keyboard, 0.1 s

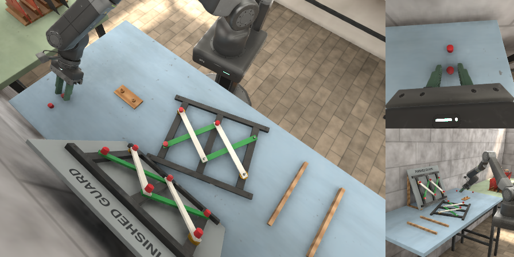R -457 696 437, -40 75 -53, -80 0 60, 36. Camera 1564, 5 91 40, 100 -5 0

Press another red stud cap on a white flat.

-
